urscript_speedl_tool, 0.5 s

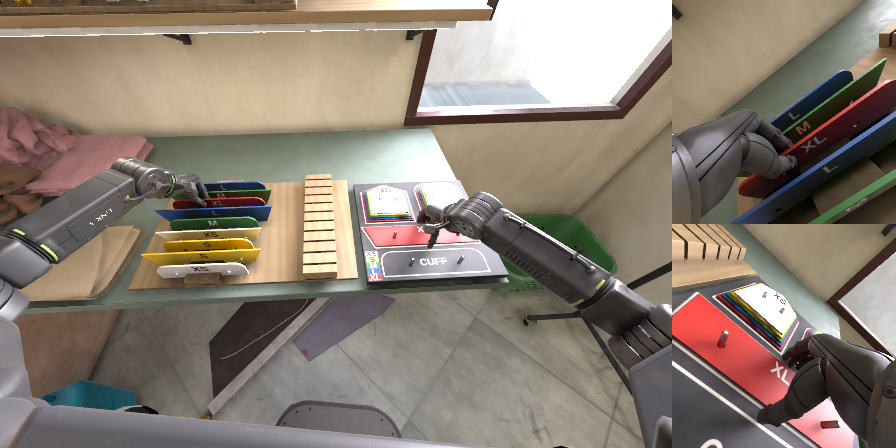R 236 551 417, -5 100 -1, -8 0 100, 70, tips 13 -2 104, 17 81 105, 3 80 105, -10 80 102, -22 73 92. L -360 521 498, 13 99 1, 5 0 -100, 0, tips 13 -33 104, 20 -44 106, 6 -44 105, -8 -33 53, -18 -33 48. Base. Head 4 51. Camera 582, 0 78 63, 100 0 0

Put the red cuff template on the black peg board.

speedl(in_tool([0.013, 0.000, -0.105, -0.05, -0.04, -0.02]), a=5) # right
rq_move(31) # right
set_thumb([0.000, 0.000, 0.000]) # right
set_index([0.000, 0.000, 0.000]) # right
set_middle([0.000, 0.000, 0.000]) # right
set_ring([0.000, 0.000, 0.000]) # right
set_little([-0.001, 0.009, -0.004]) # right
speedl(in_tool([0.014, -0.001, -0.089, 0.00, 0.00, 0.00]), a=5) # left
rq_move(255) # left
set_thumb([0.000, 0.000, 0.000]) # left
set_index([0.000, 0.004, 0.000]) # left
set_middle([-0.001, 0.004, -0.001]) # left
set_ring([0.000, 0.000, -0.007]) # left
set_little([0.000, 0.000, -0.007]) # left
set_base([0.000, 0.000, 0.000])
set_head([0.00, 0.00])
